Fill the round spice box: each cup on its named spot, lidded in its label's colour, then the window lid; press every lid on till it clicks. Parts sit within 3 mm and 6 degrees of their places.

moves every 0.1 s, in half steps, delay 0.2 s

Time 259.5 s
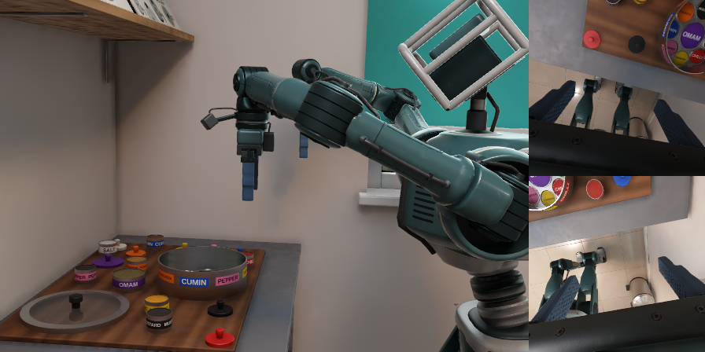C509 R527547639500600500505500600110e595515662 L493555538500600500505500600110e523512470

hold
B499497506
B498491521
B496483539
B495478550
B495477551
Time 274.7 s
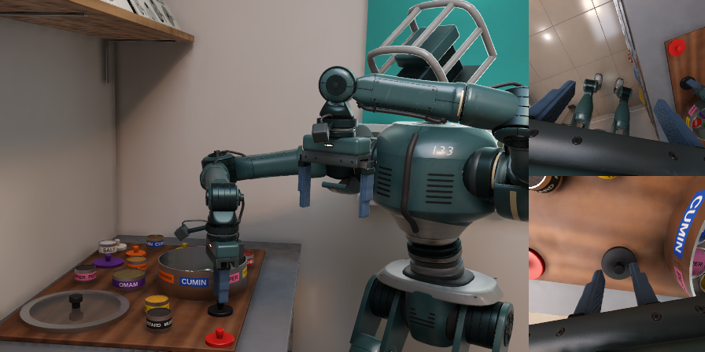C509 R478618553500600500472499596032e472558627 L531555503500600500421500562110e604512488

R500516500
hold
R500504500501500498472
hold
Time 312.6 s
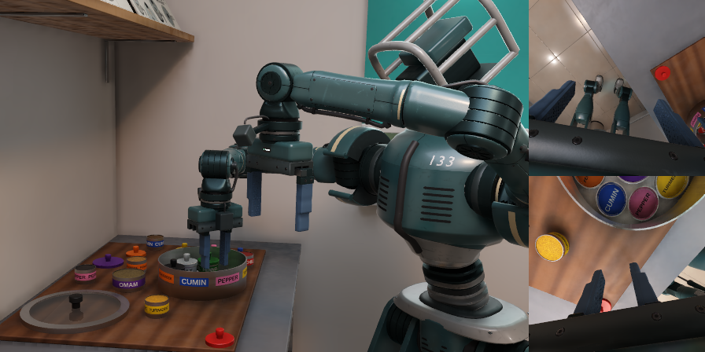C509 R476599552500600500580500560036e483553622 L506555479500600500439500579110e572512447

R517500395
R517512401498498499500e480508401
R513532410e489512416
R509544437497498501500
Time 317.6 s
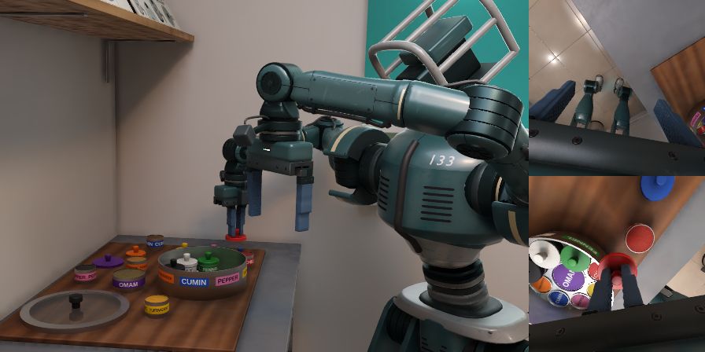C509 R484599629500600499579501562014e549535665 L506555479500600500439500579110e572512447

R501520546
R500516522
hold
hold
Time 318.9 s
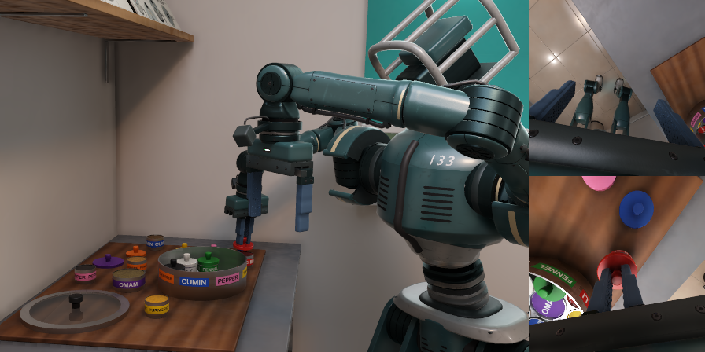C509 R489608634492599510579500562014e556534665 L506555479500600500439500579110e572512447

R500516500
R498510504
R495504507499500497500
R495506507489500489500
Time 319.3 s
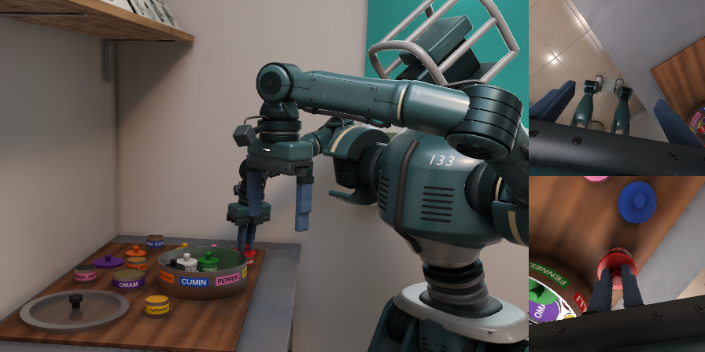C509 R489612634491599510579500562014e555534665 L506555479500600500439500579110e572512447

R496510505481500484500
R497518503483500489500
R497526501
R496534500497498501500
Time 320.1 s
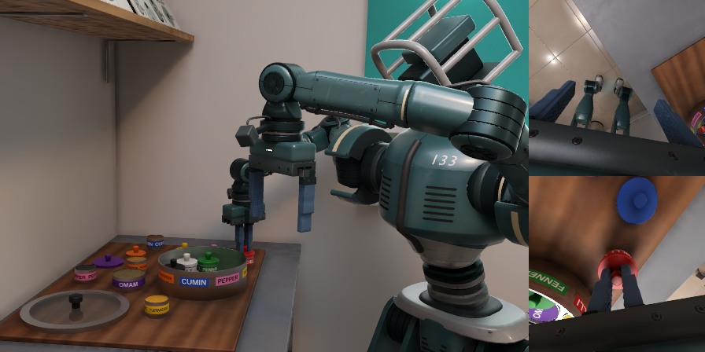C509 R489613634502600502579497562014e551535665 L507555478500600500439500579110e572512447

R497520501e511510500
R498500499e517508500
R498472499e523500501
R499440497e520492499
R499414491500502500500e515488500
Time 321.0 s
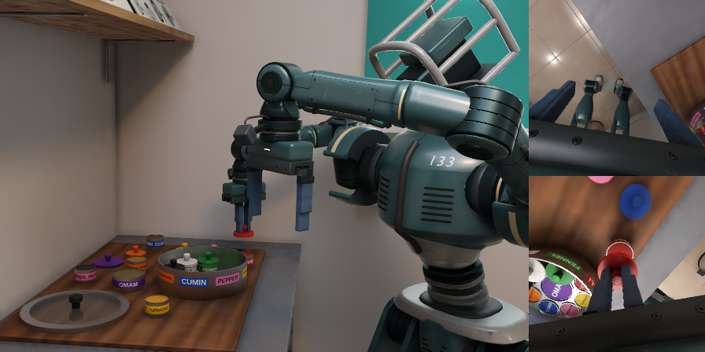C509 R487594631499600500579501561014e553534665 L506555479500600500439500579110e572512447

R467496407500502500500
R476502427
R485500453
R492500477
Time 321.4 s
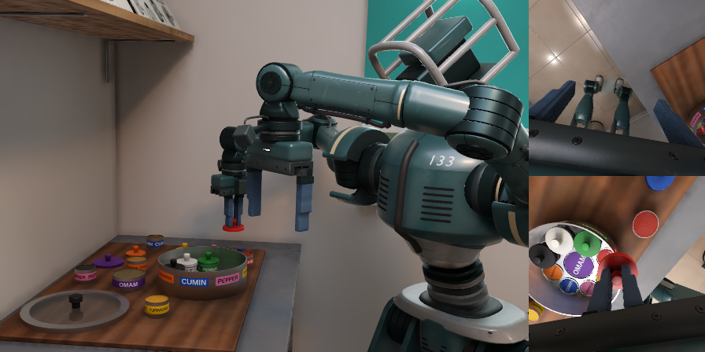C509 R481591612500600500580500560014e534535662 L506555479500600500439500579110e572512447

hold
hold
R500500500
R500502504
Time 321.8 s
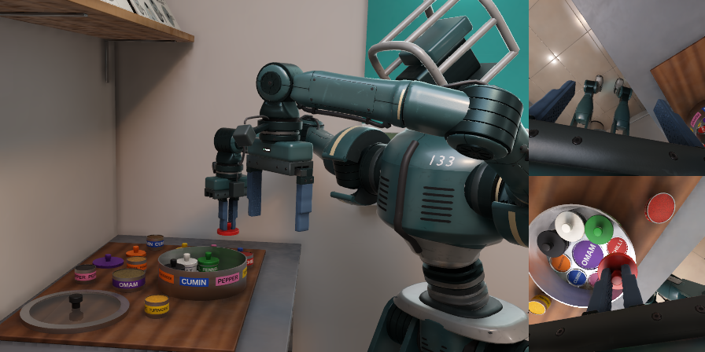C509 R479591608500600500580500560014e531535662 L506555479500600500439500579110e572512447

R505506526
R509512551e547496511
R513518579500498500500e566496512
R515524597e574490509
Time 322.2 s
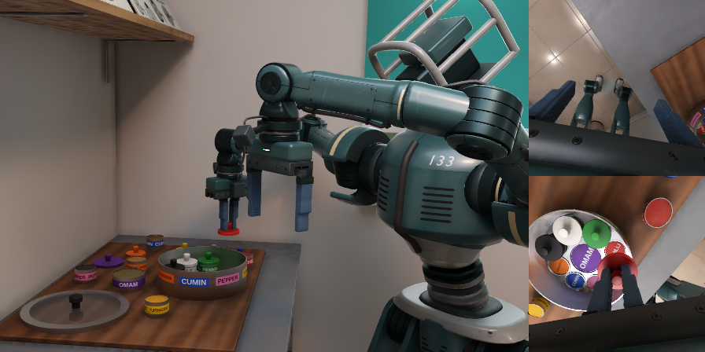C509 R480592613500600500580500560014e536535663 L506555479500600500439500579110e572512447

R516526604501498498500e575490507
R517528596e561496503
R512530570500498500500
R508530540
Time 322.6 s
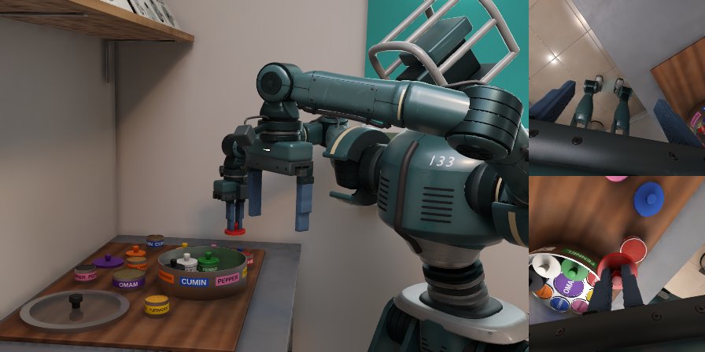C509 R484598634500600500579500561014e551533664 L506555479500600500439500579110e572512447

R504520517
hold
R500500500
hold
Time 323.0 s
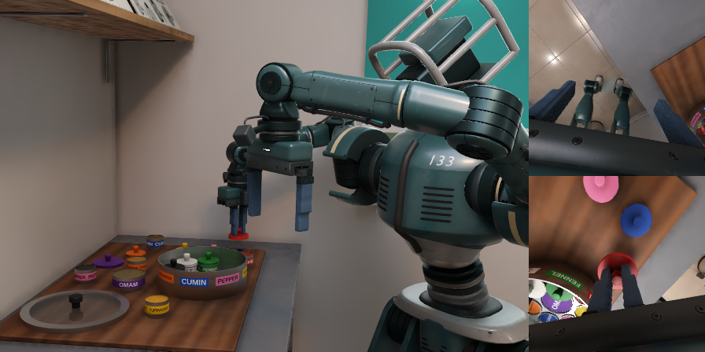C509 R485602640500600500579500562014e554533664 L506555479500600500439500579110e572512447

R501502498502500501500
R506508490507500505500
R515516480513500510500
R521520474518500514500
R522524472517500516500
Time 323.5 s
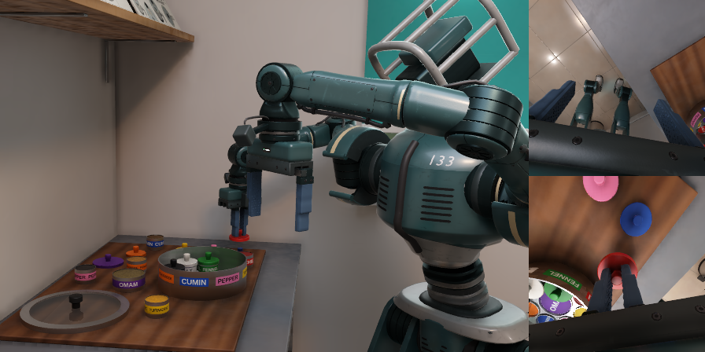C509 R486604638496600505579500562014e555532664 L506555479500600500439500579110e572512447

R515524478511500511500
R507524488
R502520496502500501500e493508501
R500516500
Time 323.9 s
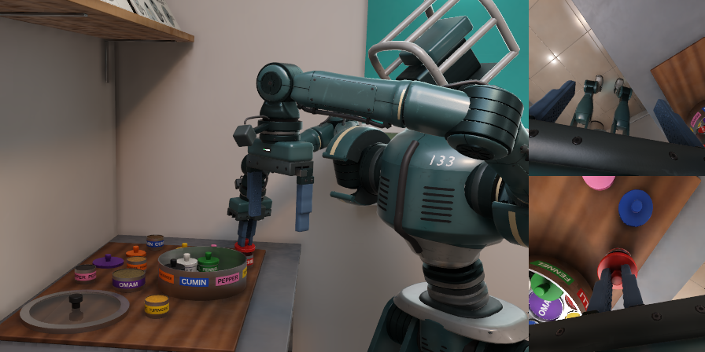C509 R490609633489598514579500562014e555531664 L506555479500600500439500579110e572512447

R498510504
R494504509498500499500
R494504509491500494500
R496506505484500487500
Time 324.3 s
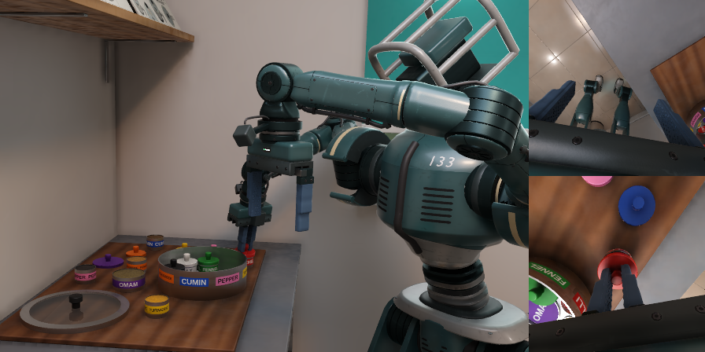C509 R489612634489598515579500562014e554532664 L506555479500600500439500579110e572513447

R497508503481500484500
R497508501482500486500
R500512500490500492500
R502518501
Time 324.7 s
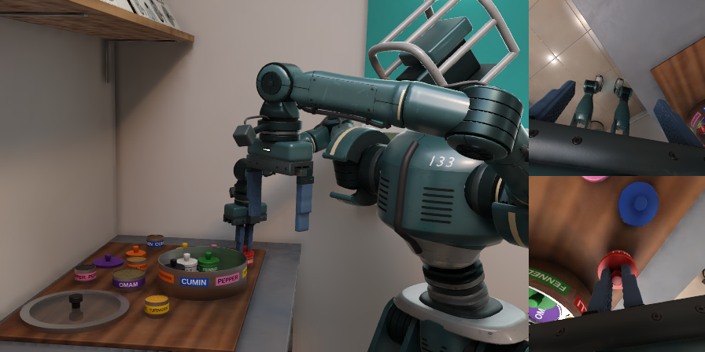C509 R488613635499600501579500562014e553533664 L506555479500600500439500579110e572513447

R502526501e493510501
R500532500
R500532500
hold
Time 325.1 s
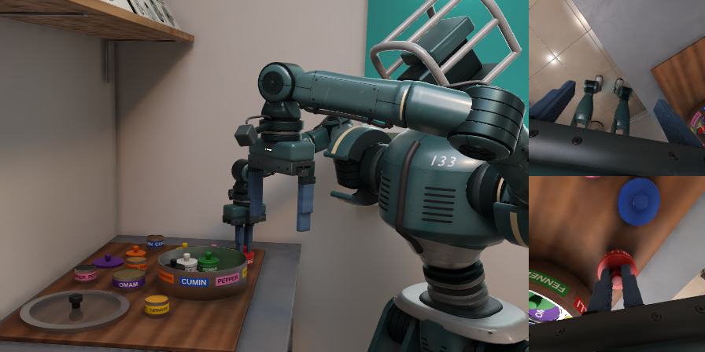C509 R489613635499600500579501562014e552534665 L507555478500600500439500579110e572512447

hold
hold
R500514500
R500492500
R500462500
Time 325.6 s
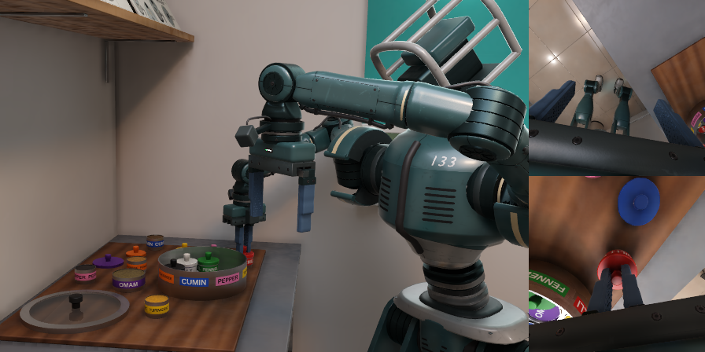C509 R489613635499600500579500562014e552534665 L506555478500600500439500579110e572513447

R501430498e518492499
R497412490e515492500
R491412479500502500500e496492498
R482436449
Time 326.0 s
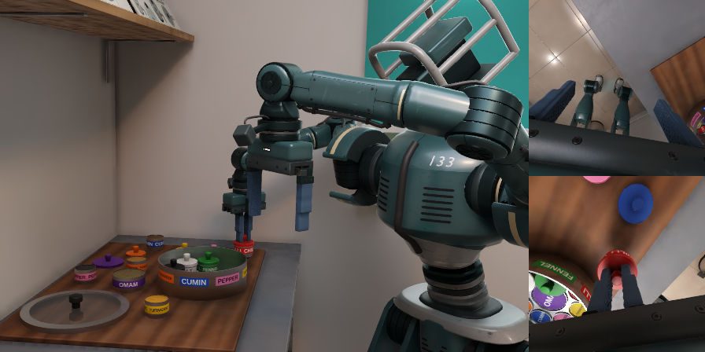C509 R488600634499600500579500562014e555532664 L506555479500600500439500579110e572512447

R472464420500502500500
R469486405
R469498407498502499500
R476500427
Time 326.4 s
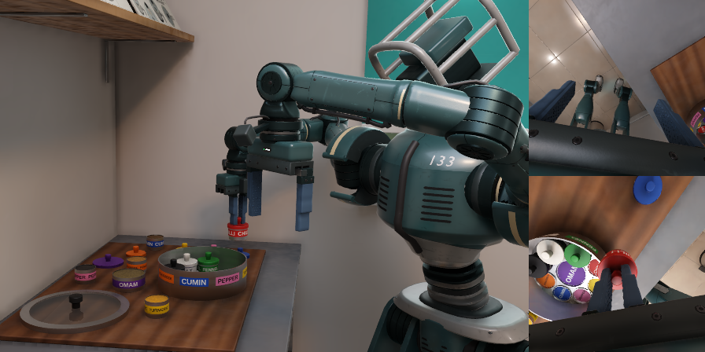C509 R483591619500600501579500561014e542532664 L506555479500600500439500579110e572512447

R485500453
R492500477
hold
R500500500
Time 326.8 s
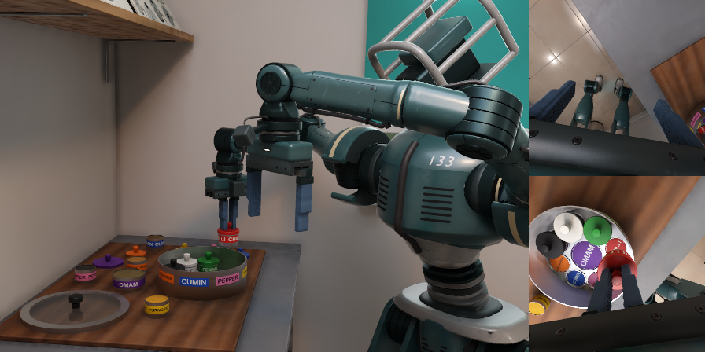C509 R479591607500600500580500560014e531534661 L506555479500600500439500579110e572512447

hold
R500504500
R497520501
R497538503
R497556501e494506500
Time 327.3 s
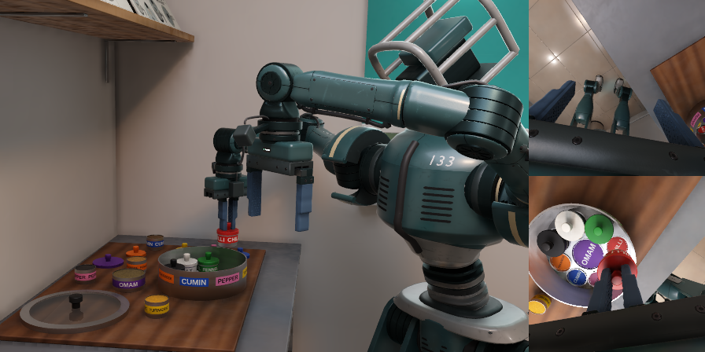C509 R479592607500600500580500560014e530534661 L506555479500600500439500579110e572512447

R500564500
R503560499
R504550500
R503534499
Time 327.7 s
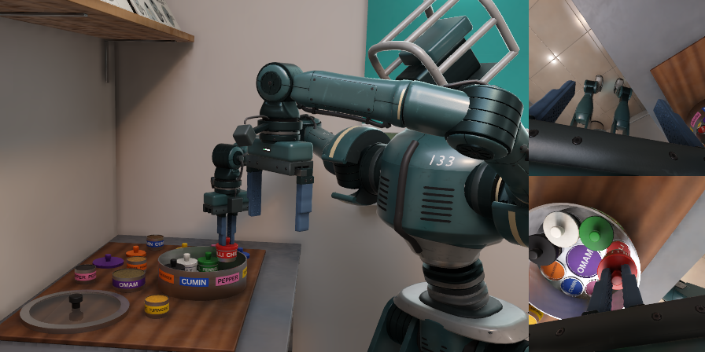C509 R479604608500600500580500560014e528535661 L506555479500600500439500579110e572512447

R500524500
R499518502
R498514504
hold
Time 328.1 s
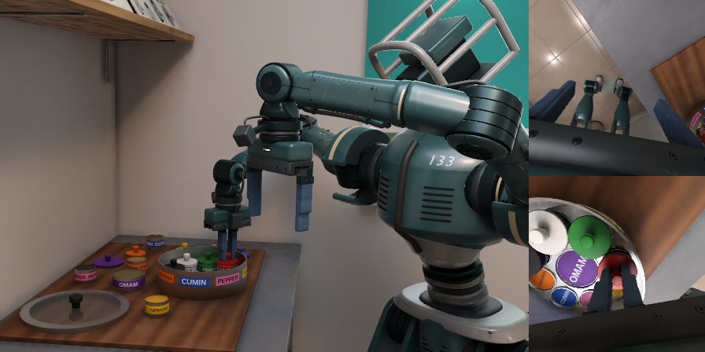C509 R479611608500600500580500560014e527535660 L506555479500600500439500579110e572512447

hold
hold
R500504500500500500510
hold
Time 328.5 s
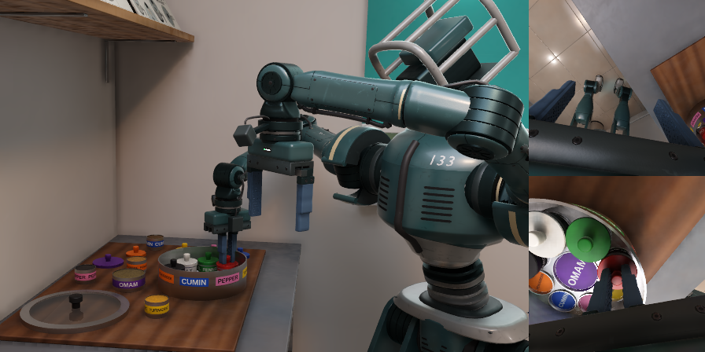C509 R479612608500600500580500560014e527534660 L506555479500600500439500579110e572512447

R499504502
hold
R501488503
R501462503
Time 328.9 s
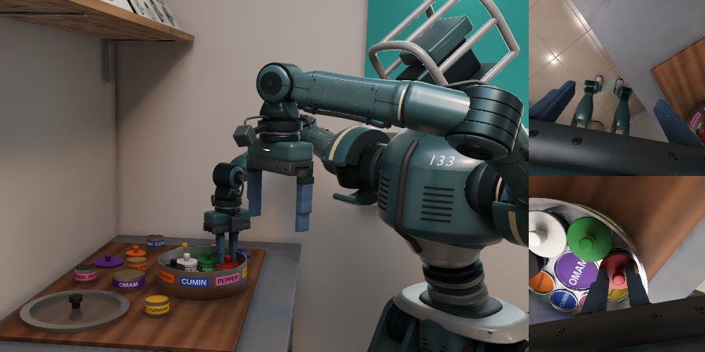C509 R478612608500600500580500560024e527535660 L506555479500600500439500579110e572512447

R491442516
R476436538e525500508
R461452564e523504507
R449478583
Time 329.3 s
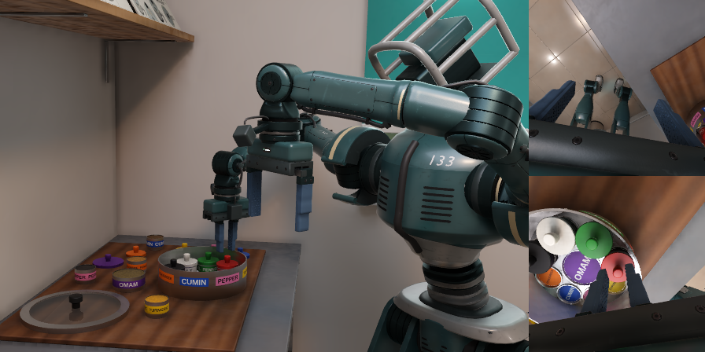C509 R476601612500600500580500560024e531534662 L506555479500600500439500579110e572512447

R445496592503500499512
R444502596
R442502595502498501500
R442502595e480512496
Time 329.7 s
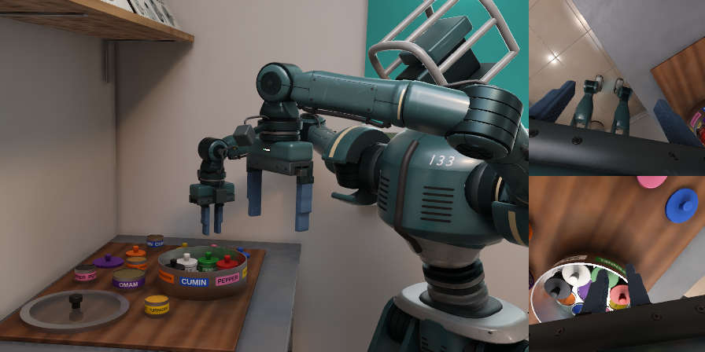C509 R465598631500600500580500560034e532534662 L506555479500600500439500579110e572512447

R442502595e474516494
R442500595e465514490
R444512589e458516487
R448530580502498501500e450522484
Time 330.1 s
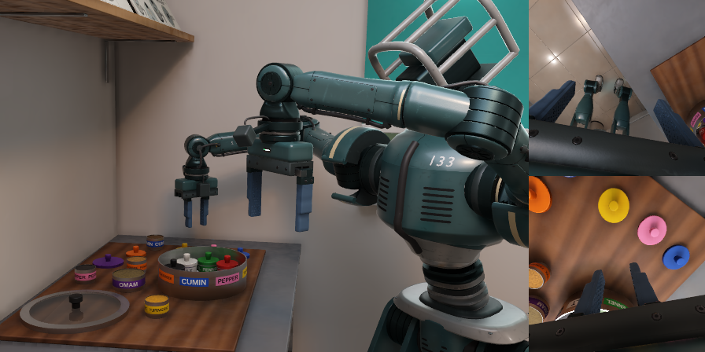C509 R453599652500600499579500561036e526536660 L506555479500600500439500579110e572513447

R462546560
R481550531
R494538510
R497516501
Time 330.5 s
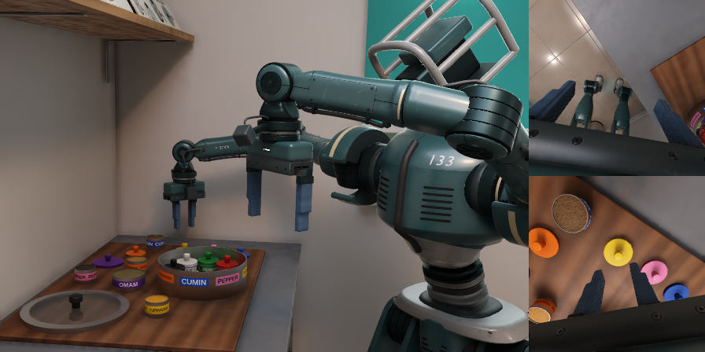C509 R445607665500600499579500561036e518540657 L506555479500600500439500579110e572512447

R500504500500500500500
hold
R500500500
R500508500
R502526501
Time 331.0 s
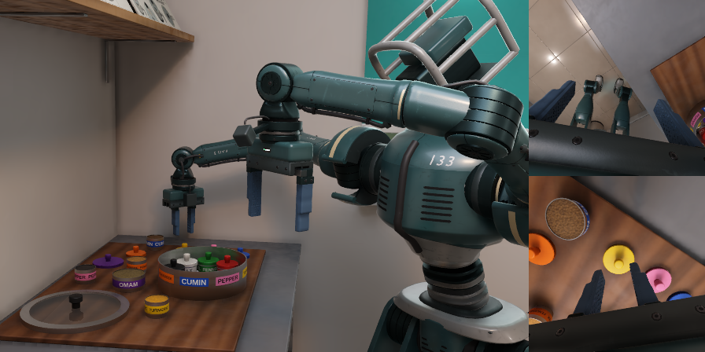C509 R445609665500600500579500562036e518540657 L506555479500600500439500579110e572512447

R504542500
R503548499
R502544501500500500492
R502534501
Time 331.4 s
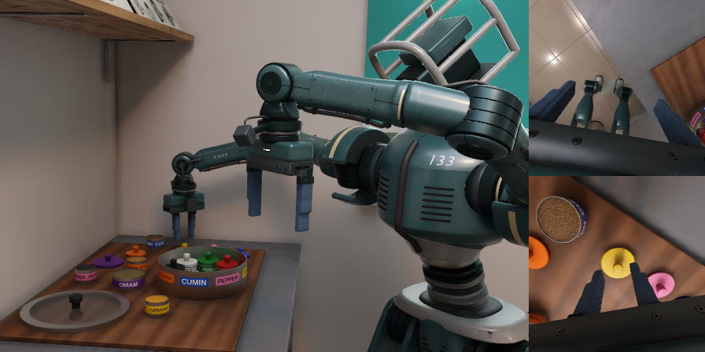C509 R445615665500600500579500561036e516541657 L506555479500600500439500579110e572512447

R500520500
hold
R500508500501500498472
hold
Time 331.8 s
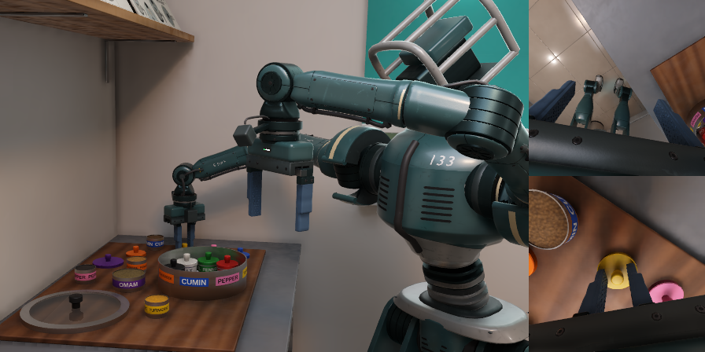C509 R445621666499600500579501561028e515541656 L506555479500600500439500579110e572512447

hold
hold
hold
hold
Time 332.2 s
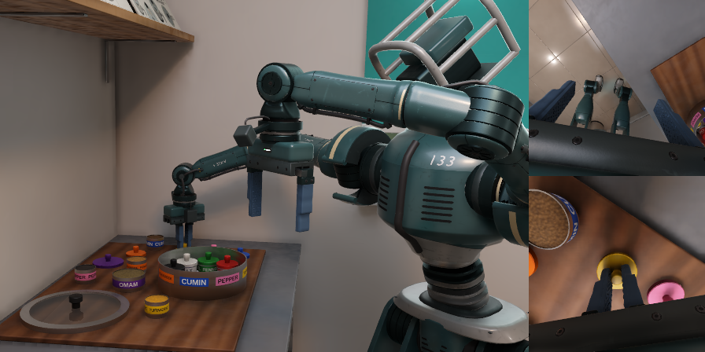C509 R445621665500600500579500561014e515542656 L506555479500600500439500579110e572512447

R501482503
R500452500
R499418497
R499402487
R499418454
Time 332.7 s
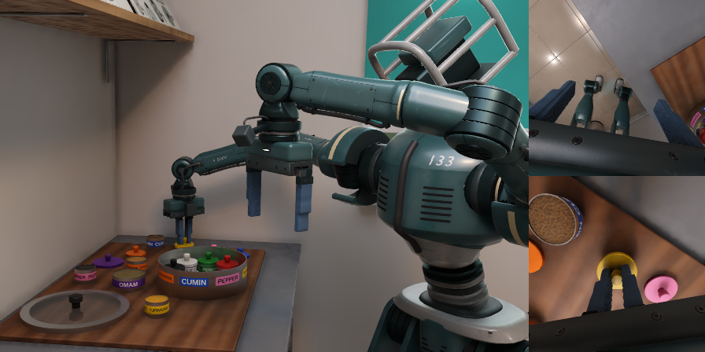C509 R445611665500600500579500561014e517540657 L506555479500600500439500579110e572512447

R498448421500500500500e506500502
R496474399e496508498
R497492391
R498500389
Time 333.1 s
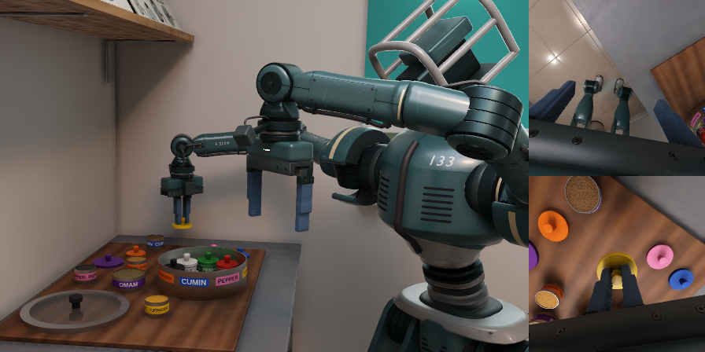C509 R445598650500600500579500561014e519539658 L506555479500600500439500579110e572512447

R498502389497502501500
R496500388
R496500388
R498500389
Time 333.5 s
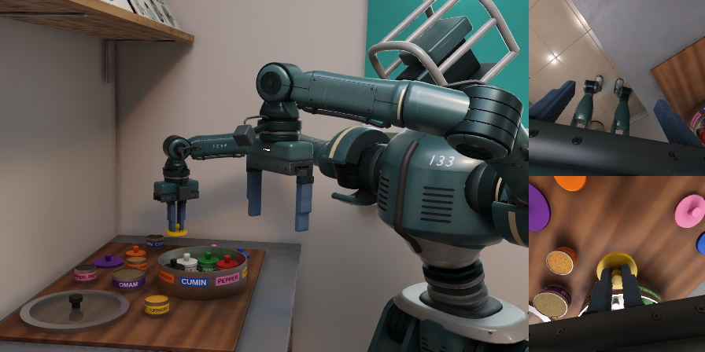C509 R444598626500600500579500561014e513541655 L506555479500600500439500579110e572512447

R498500389
R497500391
R497500391
R498500389
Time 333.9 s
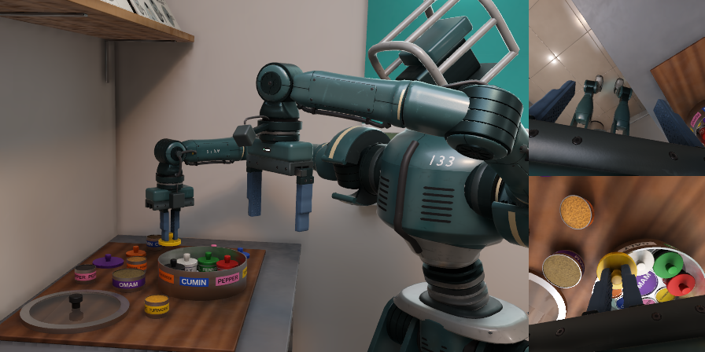C509 R443598602500600500579500561014e502546647 L506555479500600500439500579110e572512447

R496500388
R496498388499502502500
R497500391e451518430
R498500393e453510425
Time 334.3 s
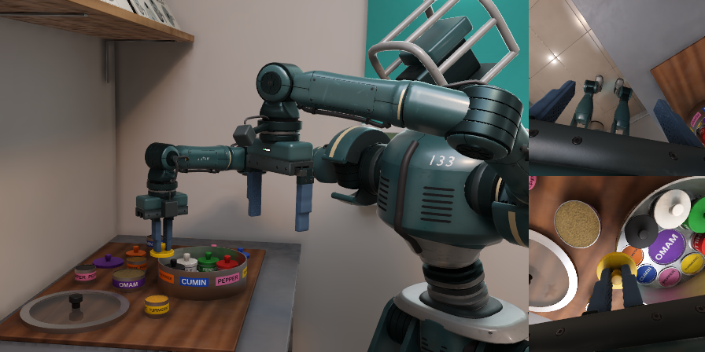C509 R442598577500600500580500560014e490552634 L506555479500600500439500579110e572512447

R499504398
R499514424
R499522454
R499516480
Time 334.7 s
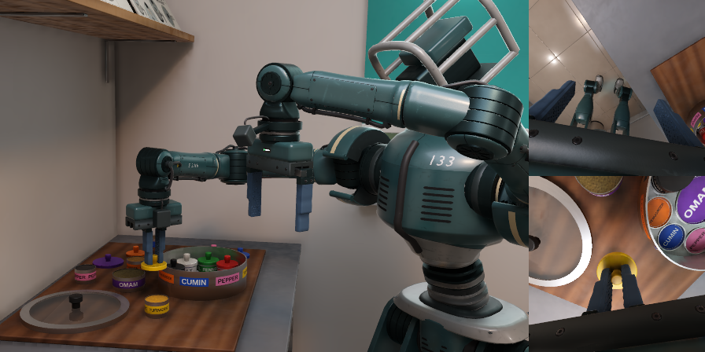C509 R442600556500600501580500560014e481555619 L506555479500600500439500579110e572512447

hold
hold
hold
hold
R508510490507500505500
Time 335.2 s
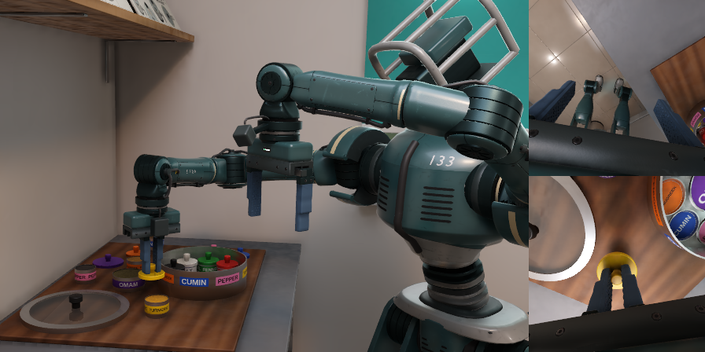C509 R442602554500600500580500560014e481556617 L506555479500600500439500579110e572512447

R515518480513500510500
R520524473518500514500
R518526473517500516500
R515528480513500510500
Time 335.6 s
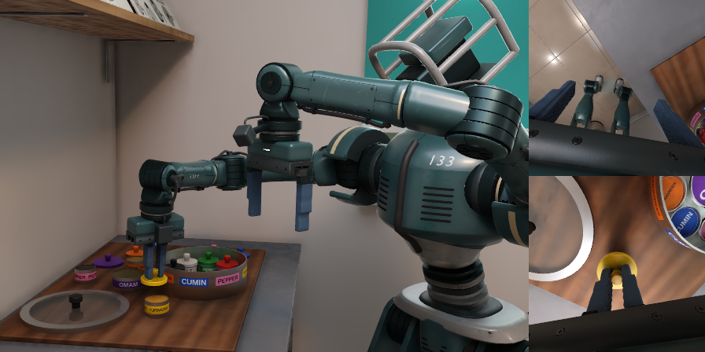C509 R444605550493599509580500560014e479557613 L506555479500600500439500579110e572512447

R508526490
R502522496
R500516500
R498508504
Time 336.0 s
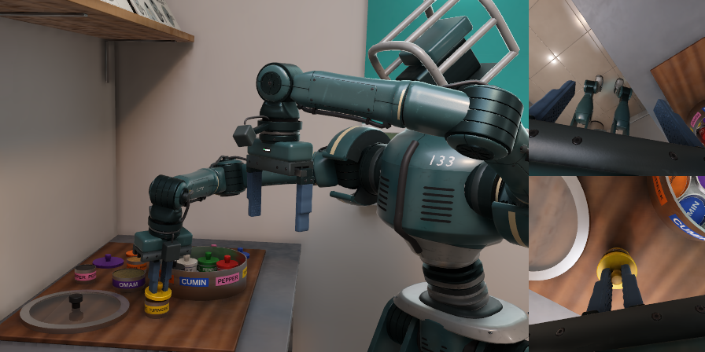C509 R446611548489598515580500560014e479559609 L506555479500600500439500579110e572512447

R494504509
R493504506491500494500
R496506505483500489500
R498506504480500485500
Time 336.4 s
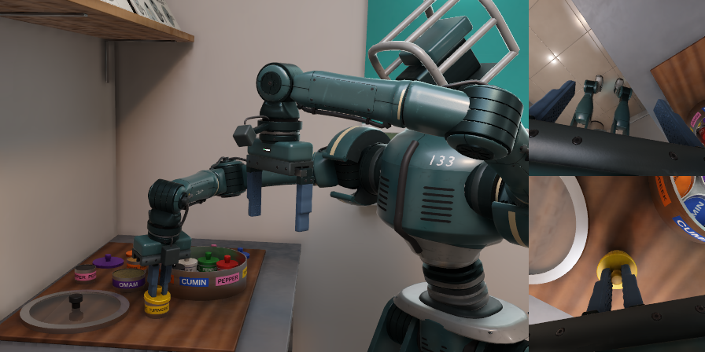C509 R445612549491599512580500560014e479560611 L506555479500600500439500579110e572512447

R498508504482500486500
R499512502489500491500
R499520502
R500528500
